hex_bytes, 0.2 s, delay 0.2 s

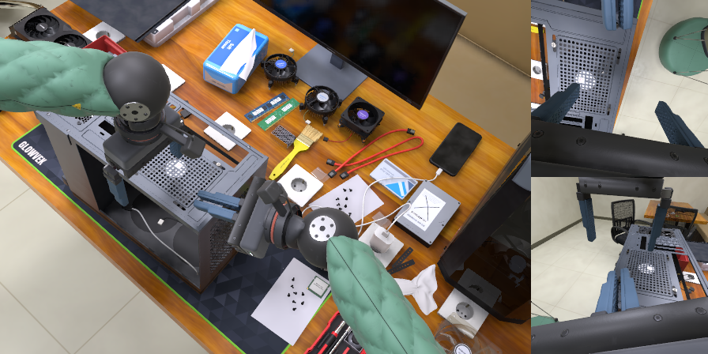R -29 779 432, -87 28 40, 34 -25 91, 6. L -119 769 473, 0 100 0, -63 0 -78, 110. Camera 1139, 7 85 52, 100 -9 0

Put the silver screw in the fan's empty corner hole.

7DA7F48597E286E870F45801800800800800800000
